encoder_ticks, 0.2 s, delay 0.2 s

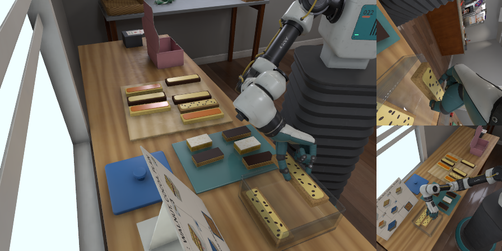R joints 28 31 96 81 -101 -104, 511 -258 132, 51 24 -82, -43 90 0, 29, tips 15 15 124, 15 74 125, 6 43 68, -10 42 60, -22 40 55. Torso joints 437. Base. Camera 1020 -479 647, -79 -10 -60, -12 99 -1
2370,2403,3144,2967,897,866,29,15,15,124,15,74,125,6,43,68,-10,42,60,-22,40,55,437,0,0,2048

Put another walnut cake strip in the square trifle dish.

2370,2404,3144,2968,898,866,15,14,20,124,15,71,125,6,43,69,-11,42,60,-21,40,55,437,0,0,2064
